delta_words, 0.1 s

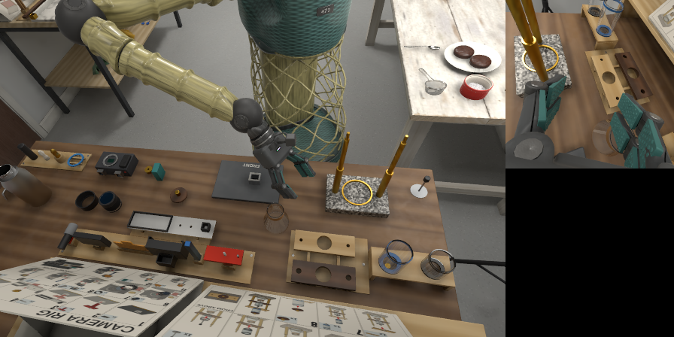R 48 699 436, 53 73 -44, -63 0 -77, 74. Camera 846, -9 81 57, 99 11 0

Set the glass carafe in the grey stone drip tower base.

R left 17 up 8 near 6 cw 4
